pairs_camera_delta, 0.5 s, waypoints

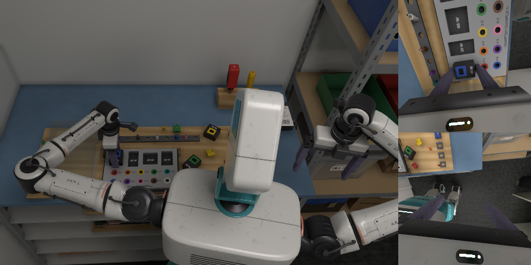R 349 110 991, -7 62 78, 98 17 -5, 128. L -322 94 1336, -7 62 78, 7 78 -62, 68. Base. Camera 2030, 7 -62 -78

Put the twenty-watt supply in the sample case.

R: position x=+0 y=+0 z=+1 rotation rx=+0.0 ry=+0.1 rz=+0.0 | L: position x=+59 y=-34 z=-14 rotation rx=-0.6 ry=+6.1 rz=+7.2 grip=+18 | base forward=+0 left=+0 turn_left=+0.0
